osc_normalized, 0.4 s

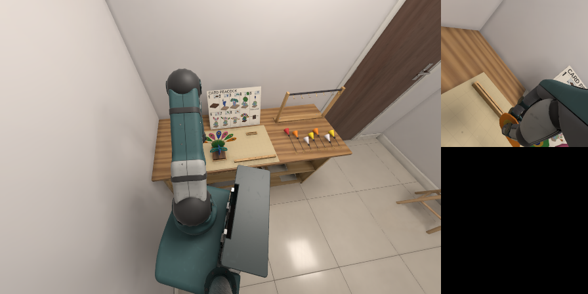R 215 -476 923, -6 -13 -99, 42 -90 10, 0, tips 16 40 124, 21 53 125, 4 52 126. Base. Head -78 54. Camera -45 102 1717, 12 -57 -81, -98 -21 0

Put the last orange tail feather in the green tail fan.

[-0.026, -0.011, -0.014, 0.000, 0.000, 0.000, 1.00, 0.000, 0.000, 0.000, 0.000, 0.000, 0.000, 0.000, 0.000, 0.000, 0.000, 0.000, 0.000, 0.000, 0.000]
